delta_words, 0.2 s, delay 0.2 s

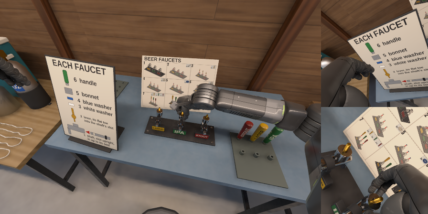R 103 494 431, 1 100 -1, -30 1 95, 26, tips 12 27 124, 23 70 126, 6 67 124, -10 43 56, -22 41 51. L -323 196 220, 0 100 0, 16 0 -99, 96, tips 15 12 123, 21 -106 124, 4 -106 125, -13 -107 122, -28 -104 102. Base. Head -9 45. Camera 619, 0 71 70, 100 0 0

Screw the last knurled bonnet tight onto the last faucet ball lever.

R right 1 up 1 ccw 11 tipleft 1 open 1t500500500i500499500m501501499r500500500l501499501 L right 0
